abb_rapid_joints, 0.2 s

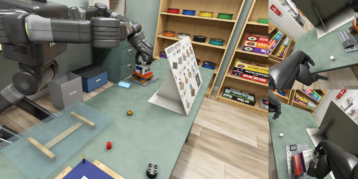R joints 101 4 -95 87 55 -77 82, 548 111 856, 1 1 -100, 99 13 1, 15, tips 17 25 106, 18 67 107, 6 44 64, -10 42 58, -22 41 52. L joints 116 65 -121 95 81 -39 24, 576 369 822, 0 0 -100, -98 21 0, 17, tips 15 -25 124, 15 -69 125, 6 -44 74, -10 -40 66, -21 -39 60. Torso joints 191. Base. Camera 492 -760 1173, 1 87 -49, 100 3 8
T_ROB_R: MoveAbsJ [101.3,3.7,-95.3,87.1,55.2,-76.8,82.4], vmax, fine, tool0;
T_ROB_R: g_MoveTo 15.4;
T_ROB_R: Set_thumb [17.3,25.5,105.7];
T_ROB_R: Set_index [17.5,67.5,107.2];
T_ROB_R: Set_middle [6.4,44.4,64.2];
T_ROB_R: Set_ring [-10.4,41.8,57.7];
T_ROB_R: Set_little [-21.7,41.4,52.0];
T_ROB_L: MoveAbsJ [116.2,65.3,-120.9,95.5,80.9,-39.3,23.8], vmax, fine, tool0;
T_ROB_L: g_MoveTo 16.7;
T_ROB_L: Set_thumb [15.2,-24.8,123.9];
T_ROB_L: Set_index [15.3,-69.1,125.4];
T_ROB_L: Set_middle [6.3,-43.9,74.2];
T_ROB_L: Set_ring [-9.9,-40.3,65.8];
T_ROB_L: Set_little [-21.3,-39.3,59.5];
Set_torso [190.8];
Set_base [0.0,0.0,0.0];

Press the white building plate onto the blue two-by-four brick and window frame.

T_ROB_R: MoveAbsJ [99.8,3.2,-96.5,86.4,54.0,-76.0,82.8], vmax, fine, tool0;
T_ROB_R: g_MoveTo 0.2;
T_ROB_R: Set_thumb [17.1,26.5,105.3];
T_ROB_R: Set_index [17.9,63.2,106.2];
T_ROB_R: Set_ring [-10.5,41.9,57.6];
T_ROB_R: Set_little [-21.2,40.9,52.1];
T_ROB_L: MoveAbsJ [116.2,65.2,-120.9,95.1,81.4,-39.4,23.4], vmax, fine, tool0;
T_ROB_L: g_MoveTo 17.0;
T_ROB_L: Set_thumb [15.4,-24.6,123.9];
T_ROB_L: Set_index [15.1,-69.4,125.4];
T_ROB_L: Set_middle [6.4,-43.9,74.5];
T_ROB_L: Set_ring [-9.9,-40.4,65.8];
T_ROB_L: Set_little [-21.0,-39.5,58.7];
Set_torso [189.9];
